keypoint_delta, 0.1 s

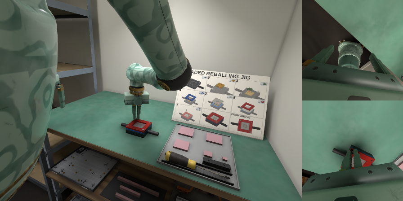R -57 322 636, 0 100 0, 95 0 30, 8. L -408 238 541, 0 100 0, 99 0 11, 110. Base. Camera 1190, 2 35 94, 100 -5 0

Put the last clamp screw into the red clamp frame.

R500501500508501514494501488 L500500500 B500500500
